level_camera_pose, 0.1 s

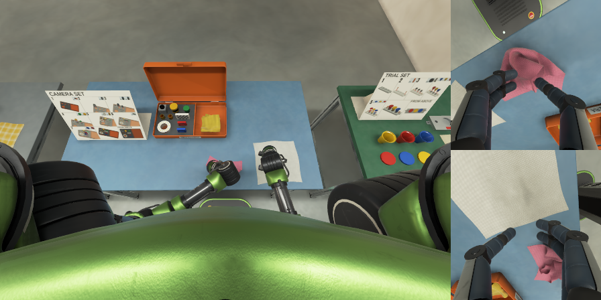R 199 862 268, 0 100 4, -24 4 -97, 33, tips 0 -26 146, 12 25 146, -12 25 146. L -34 869 209, 7 100 7, -85 2 53, 29, tips 0 23 146, 12 -22 146, -12 -23 147. Base. Head 0 69. Camera 953, 0 93 36, 100 0 0
R550715317500600504476504403033t500500500i500500500m500500500 L492717302507600507415502553029t500500500i500500500m500500500 B500500500 E500500

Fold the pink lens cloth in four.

R547716318500600503470503405033t500501500i500499500m500499500 L487715307505600506429499571028 E500499
